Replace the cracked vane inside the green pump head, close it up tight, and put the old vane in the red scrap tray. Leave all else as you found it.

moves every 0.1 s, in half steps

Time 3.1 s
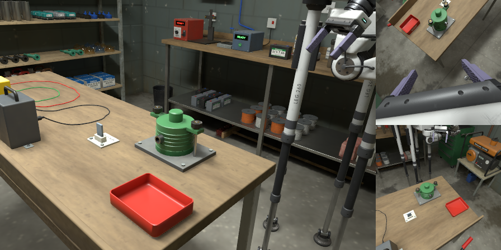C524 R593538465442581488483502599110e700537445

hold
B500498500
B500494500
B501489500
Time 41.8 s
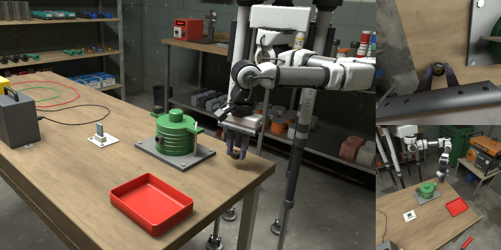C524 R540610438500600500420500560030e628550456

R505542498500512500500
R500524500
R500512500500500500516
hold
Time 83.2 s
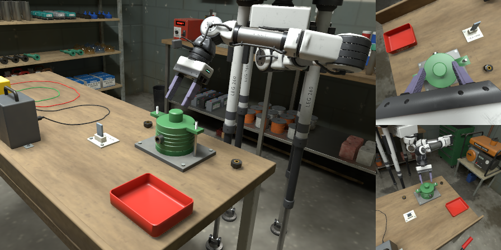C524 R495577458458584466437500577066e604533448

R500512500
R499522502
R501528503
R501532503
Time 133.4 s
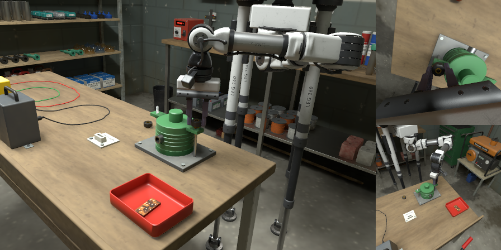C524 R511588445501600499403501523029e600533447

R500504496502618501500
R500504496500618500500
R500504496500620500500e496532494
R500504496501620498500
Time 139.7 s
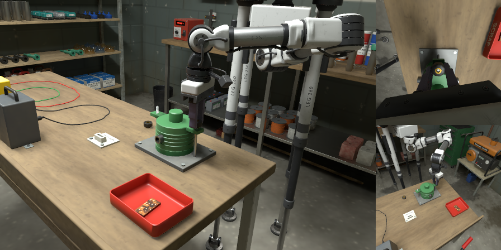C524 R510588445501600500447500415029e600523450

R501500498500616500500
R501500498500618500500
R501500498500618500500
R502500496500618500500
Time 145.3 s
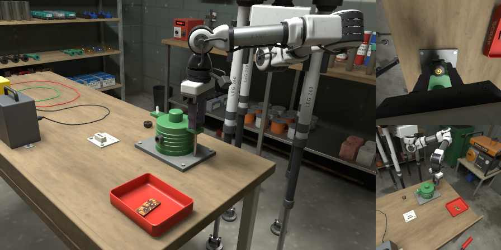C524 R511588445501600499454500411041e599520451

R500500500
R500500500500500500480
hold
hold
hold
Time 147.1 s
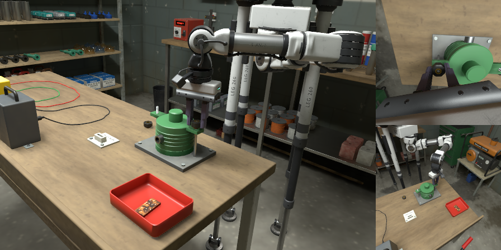C524 R511589445501600500415501552030e600532448

R501498498500618500500
R501498498500618500500
R501498498500618500500
R501498498500616500500
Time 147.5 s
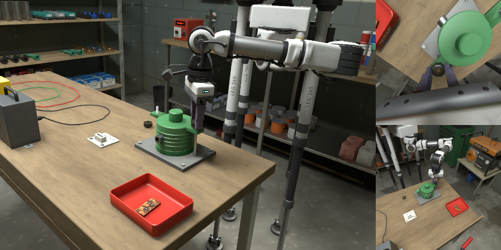C524 R511589445500600500482501598030e600538446

R501498498500616500500
R502498496501618498500
R502498496501618498500
R502498496500618500500
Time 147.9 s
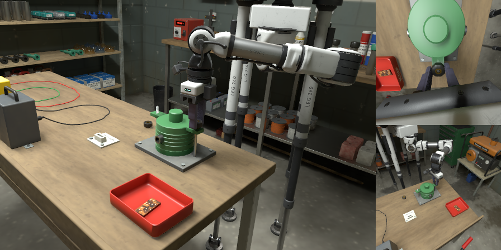C524 R510589445500600500560500580030e599542445

R502498496500618500500
R501498498500618500500e499488502
R501498498500616500500
R502498496500616500500
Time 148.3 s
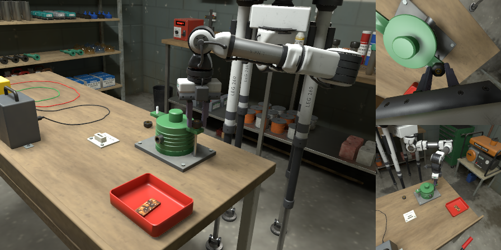C524 R510589445500600500600500509030e599542445

R502498496500618500500
R502498496500618500500e497492501
R501498498500618500500e503478503
R502498496500616500500
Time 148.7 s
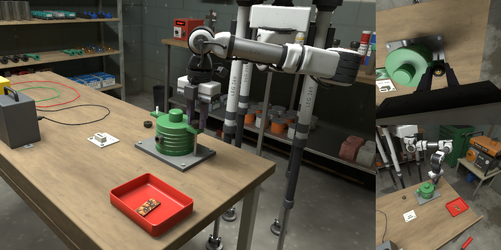C524 R510589445501600500573500432030e599542445

R502498496500610500511
R502498496500570500500
R502498496500528500500
hold
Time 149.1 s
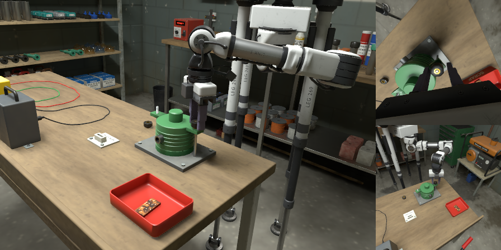C524 R511589444501600500539500408041e599543445

R499500502500492500500
R499500502500454500500
R499500502500412500500
R500500500500388500500
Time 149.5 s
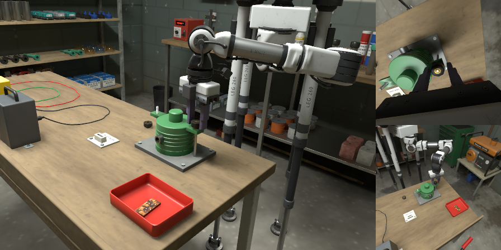C524 R511589445500600500573500431041e599542445

R500500500500384500500
R500502500500382500500
R500500500500382500500
R499500502500382500500
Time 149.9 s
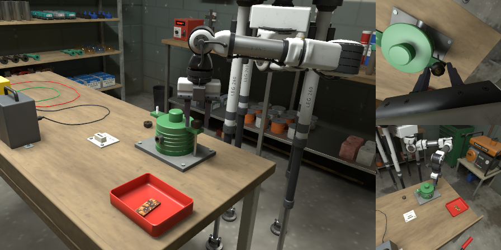C524 R511589445500600500600500508041e600537446

R500500500500382500500
R500500500500384500500
R500500500500384500500
R500500500500382500500
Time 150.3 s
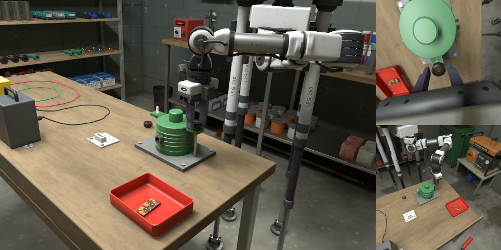C524 R511589445501600500561500579041e600531448

R500500500500382500500
R500500500500382500500e501474507
R499500502500384500500
R499500502500384500500e498480505
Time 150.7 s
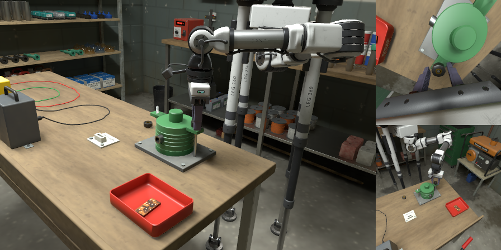C524 R511589445501600500483500599041e600525449

R502500501498382499500e500500500
R500500500498382499500
R500500500500382500500e498492504
R500498500500384500500e503504499
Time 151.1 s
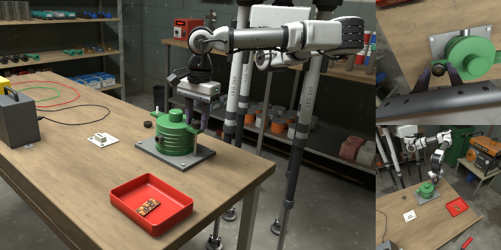C524 R511589445501600500415501553041e600524450

R500500500500384500500
R500500500500382500500e498502499
R500500500498382499500e496504498
R500500500500382500500
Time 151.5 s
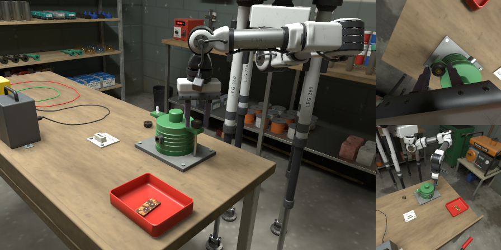C524 R511589445501600500404501473041e600525450

R500500500500384500500e498502499
R500500500500382500500e501504498
R500500500500390500500
R500500500498428499500
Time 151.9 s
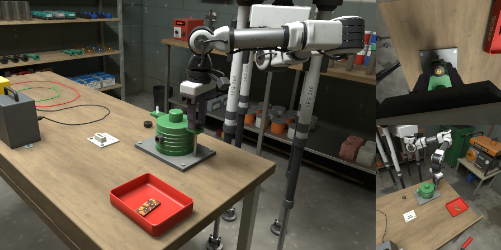C524 R511589445500600500451500413041e600523450

hold
hold
R501500498502500501480
R500500500
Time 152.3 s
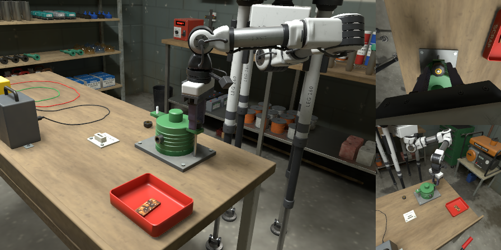C524 R511589445500600500456500410041e600522450

R500500500500500500500
hold
hold
hold
R500500500500546500500
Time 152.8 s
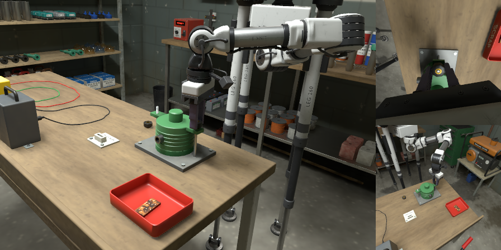C524 R511589445501600500454500411031e600522450

R500500500500594500500
R500500500500616500500e503538488
R500500500500616500500
R500500500500616500500
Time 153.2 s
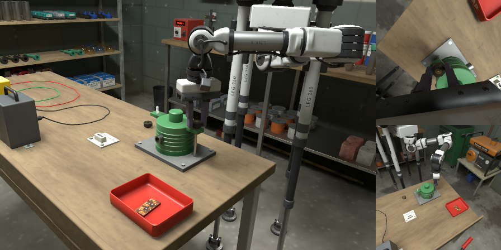C524 R511589445501600500404501472031e600528448

R500500500500618500500
R501500498500618500500
R501500498500618500500
R501500498500618500500
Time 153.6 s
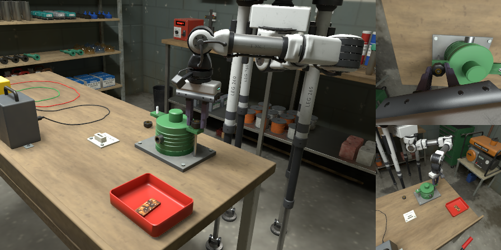C524 R511589445501600499415501553031e600534447

R501500498500618500500
R501500498500616500500e496530494
R503500499500616500500
R503500499500618500500
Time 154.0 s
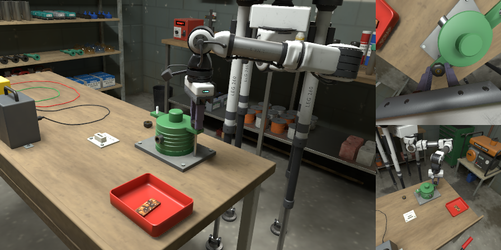C524 R510589445500600499482501598031e600539446

R503500497501618498500
R502500496501616498500
R502500496501616498500
R502500496501618498500e500500500
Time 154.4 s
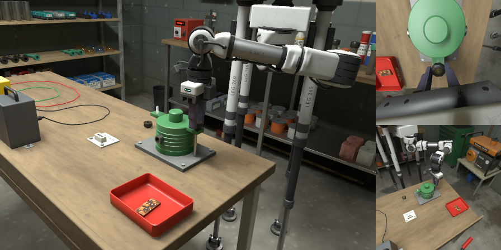C524 R510589445500600499560500580031e599543445

R502500496501618498500e499486502
R502500496501616498500
R502500496501616498500
R502500496501618498500
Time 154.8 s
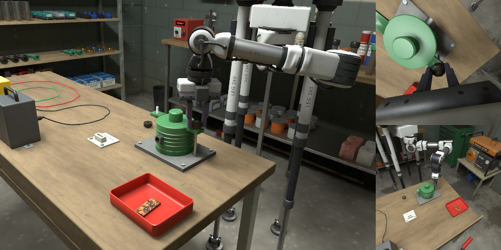C524 R510589445500600500600500509031e599543445

R502500496501618498500e502492501
R502500496500618500500e501482503
R502500496498616499500
R502500496498616499500
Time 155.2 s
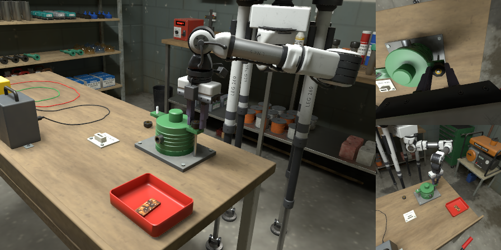C524 R511589445500600500573500432031e599542445

R502500496500610500510
R502500496500572500500
hold
R502500496498504499500
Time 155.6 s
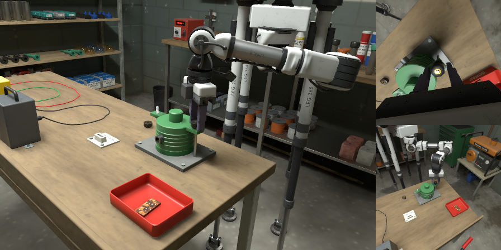C524 R511589445501600500539500408041e599545445

hold
hold
R499500502500492500500
R500500500500454500500
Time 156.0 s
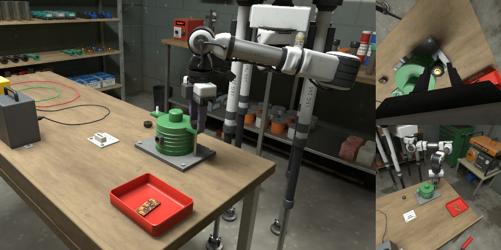C524 R511589445501600500543499410041e599544445

R500500500500412500500
R500500500500388500500
R499500502500384500500
R500500500500384500500
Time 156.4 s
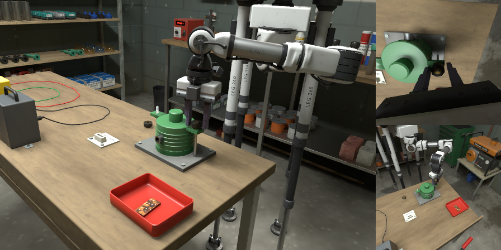C524 R511589445501600500594499466041e599541446

R500500500500384500500
R498500499499384502500
R500500500500384500500
R499500502500384500500
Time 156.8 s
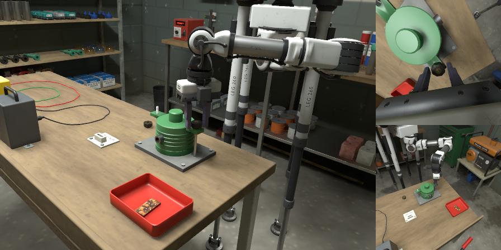C524 R511589445501600500589499546041e600536446

R500500500500384500500
R500500500500384500500
R500500500500384500500
R500500500498384499500
